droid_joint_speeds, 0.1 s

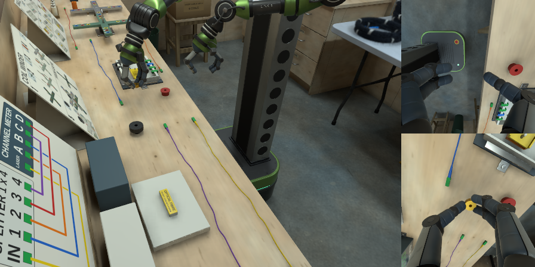R joints -40 22 58 -11 -41 -163, 533 135 80, 0 0 -100, -88 -48 0, 9, tips 0 -12 145, 12 14 146, -12 15 147. L joints -27 -37 117 -20 -44 -148, 273 154 92, 0 0 -100, 100 -9 0, 52, tips 0 35 132, 12 -34 133, -12 -34 133. Torso joints 812. Base. Camera 710 1116 657, -32 -70 -64, -92 39 4

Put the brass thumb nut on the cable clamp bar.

[0.26, -0.33, 0.53, -0.19, -0.34, 0.40, 1.00, 0.000, 0.000, 0.000, 0.000, 0.000, 0.000, 0.000, 0.000, 0.000, -0.02, 0.00, 0.00, -0.02, -0.01, 0.03, 0.59, 0.000, 0.000, 0.000, 0.000, 0.000, 0.000, 0.000, 0.000, 0.000, 0.000, 0.000, 0.000, 0.00]
